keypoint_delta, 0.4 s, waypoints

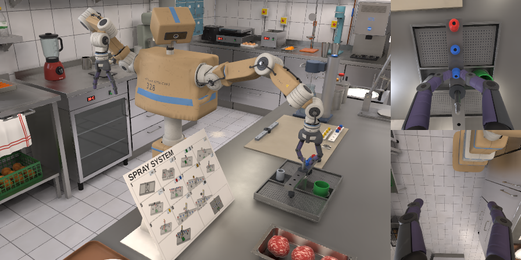R -436 485 1603, 0 100 0, 83 0 -56, 126, tips 0 -74 146, 0 74 147. L 462 660 1212, 7 99 9, 82 0 -57, 12, tips 0 15 145, 0 -13 146. Base. Camera 774, 0 40 92, 100 -1 0

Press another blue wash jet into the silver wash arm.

R500500500 L498500497489501504508501491t500474486i500537477 B500500500
